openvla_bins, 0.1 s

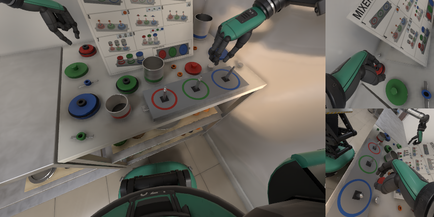R 205 -173 382, -4 49 87, -97 19 -15, 24, tips 15 28 124, 24 66 125, 7 66 125, -10 40 66, -21 39 60. L -340 -265 407, 0 47 88, -37 82 -44, 13, tips 15 -27 124, 15 -67 125, 6 -43 74, -10 -40 66, -21 -39 59. Base. Camera 351, 4 -49 -87

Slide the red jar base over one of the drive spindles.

128 128 128 128 128 128 63 128 128 128 128 128 128 128 128 128 128 128 128 128 128 128 121 116 141 127 123 123 35 128 128 128 128 128 128 128 128 128 128 128 128 128 128 128 128 128 128
